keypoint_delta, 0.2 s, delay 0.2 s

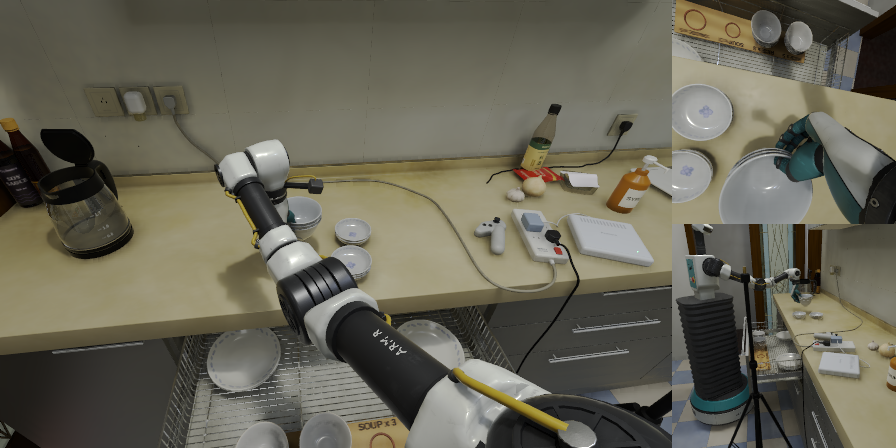R -101 517 622, 22 75 62, -30 66 -69, 7, tips 16 39 124, 22 60 125, 4 60 125, -13 55 122, -28 58 110. Base. Head -38 37. Camera 1487, 1 62 79, 100 -1 0

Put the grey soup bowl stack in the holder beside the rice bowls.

R563481509533506477527497492t504523490i498483493m500491496r500500500l500501500 B500500500
